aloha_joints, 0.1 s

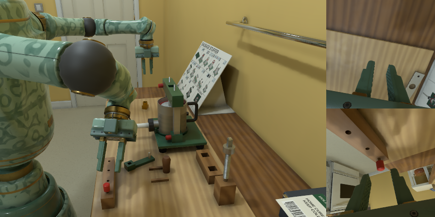R joints 99 33 -119 116 138 -139 -116, 357 -278 99, -19 -68 -70, 96 -26 0, 35. L joints 87 61 -78 88 120 -111 -29, 524 399 159, 1 0 -100, 100 -3 1, 22. Torso joints 296. Base. Camera 412 -822 485, 14 91 -39, 99 -15 -1
[1.521, 1.060, -1.366, 1.532, 2.089, -1.932, -0.514, 0.20, 1.723, 0.570, -2.082, 2.022, 2.410, -2.422, -2.022, 0.31, 0.296, 0.000, 0.000, 0.000]

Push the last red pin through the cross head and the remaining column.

[1.522, 1.060, -1.366, 1.532, 2.090, -1.932, -0.513, 0.20, 1.711, 0.582, -2.080, 2.028, 2.388, -2.422, -2.023, 0.31, 0.296, 0.000, 0.000, 0.000]
